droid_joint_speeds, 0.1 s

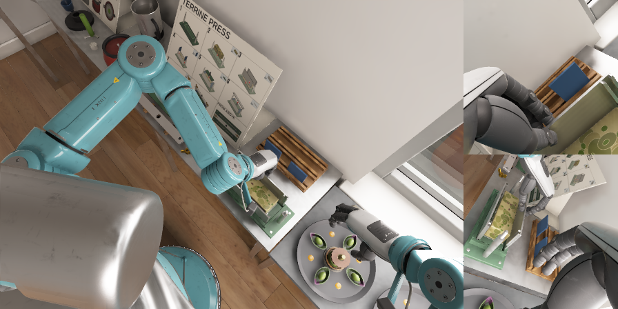R joints 90 64 -57 108 107 -79 -25, 482 -243 203, 0 0 -100, 35 94 0, 55, tips 15 12 124, 24 81 125, 6 82 125. L joints 113 14 -105 117 50 -85 108, 493 -2 106, 13 -1 -99, -99 3 -13, 0, tips 15 -40 125, 23 -55 125, 6 -54 125. Torso joints 214. Base. Camera 233 -136 788, 31 31 -90, 73 -68 2

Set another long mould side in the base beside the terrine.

[0.00, 0.01, 0.00, 0.00, 0.00, 0.00, 0.00, 0.42, 0.000, 0.000, 0.000, 0.000, 0.000, 0.000, 0.000, 0.000, 0.000, -0.05, -0.02, -0.03, 0.00, -0.06, -0.01, 0.04, 1.00, 0.000, 0.000, 0.000, 0.000, 0.000, 0.000, 0.000, 0.000, 0.000, 0.000, 0.000, 0.000, 0.00]
